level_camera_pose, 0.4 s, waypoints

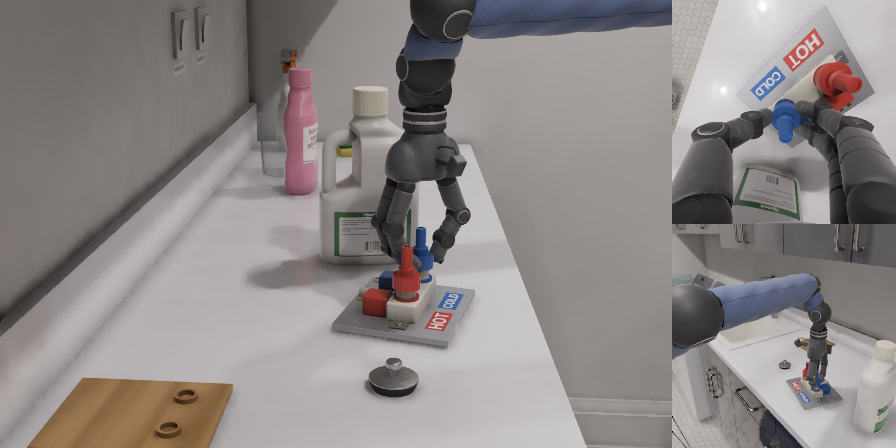R 123 388 1127, 1 100 0, -90 1 -44, 27, tips 0 -25 176, 15 23 177, -15 24 178. Base. Camera 469, 0 29 96, 100 0 0
R531597532501600500410501456027t500500500i500500500m500500500 B500500500

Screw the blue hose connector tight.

R531597532501600500406501533012t500518493i500487495m500486495
